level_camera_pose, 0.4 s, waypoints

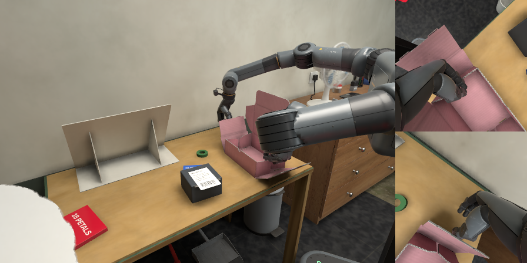R 131 486 1146, 21 88 -43, -37 48 79, 40, tips 17 18 123, 26 75 125, 6 75 125, -13 40 66. L 263 508 859, -42 64 64, -19 -75 63, 0, tips 16 -38 123, 24 -49 124, 6 -47 122, -12 -44 117. Base. Camera 592, -1 41 91, 100 3 0
R533621537521588457463548579040t500500500i500500500m500500500r500500500 L566627465458564564481425563000t500500500i500500500m500500500r500500500 B500500500

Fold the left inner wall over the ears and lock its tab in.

R539617522523585452464553577040m500499500r500501499 L566628465458564564482425563000t501496499i500498501m500498502r499493504
